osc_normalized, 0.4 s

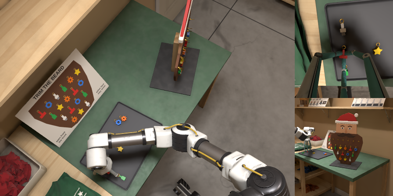R 496 141 19, 0 0 -100, -26 -97 0, 11, tips 0 -11 199, 7 4 199, -15 9 199. Base. Camera 195 87 1415, 31 -23 -93, -66 -75 -3

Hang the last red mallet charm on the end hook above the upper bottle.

[-0.006, -0.092, 0.161, 0.090, 0.046, 0.022, 1.00, 0.000, 0.000, 0.000, 0.000, 0.000, 0.000, 0.000, 0.000, 0.000, 0.000, 0.000, 0.000]
